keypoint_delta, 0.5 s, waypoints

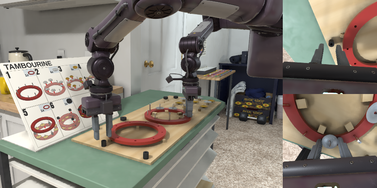R 202 299 980, 0 100 0, 3 0 100, 39. L -120 282 697, 0 100 0, 83 0 55, 30. Base. Camera 334, 0 22 98, 100 0 0

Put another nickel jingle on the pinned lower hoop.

R500492501500500488499500512 L500500500500500501500500501 B500500500
